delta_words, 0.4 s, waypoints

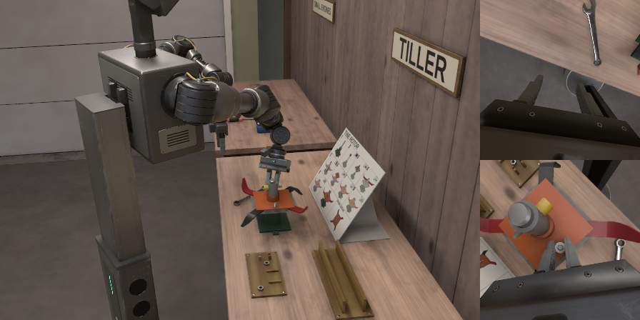R 85 865 1599, -20 89 -41, -90 0 44, 18. L -111 787 1840, 0 100 0, 22 0 -98, 64. Base. Camera 1808, -2 42 91, 100 4 0

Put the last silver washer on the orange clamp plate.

R up 1 tipnear 1 close 3 L up 1 near 1 tipaway 0 B500500499
